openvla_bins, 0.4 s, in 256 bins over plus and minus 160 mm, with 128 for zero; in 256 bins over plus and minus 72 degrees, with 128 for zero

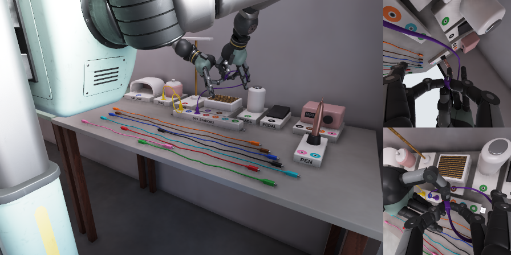R 138 -206 969, -15 55 82, 92 38 -9, 4, tips 0 -11 143, 23 88 140, 0 11 146, -23 89 140. L 139 -197 987, 75 61 -25, 66 -71 23, 8, tips 0 13 129, 23 -82 143, 0 -12 130, -23 -90 139. Base. Camera 1180, -1 -92 -39

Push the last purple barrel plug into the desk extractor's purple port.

128 128 128 128 128 128 0 128 128 128 128 122 131 128 128 128 128 125 130 128 128 128 128 128 128 22 128 131 129 128 128 128 128 125 129 128 128 128 128 128 128
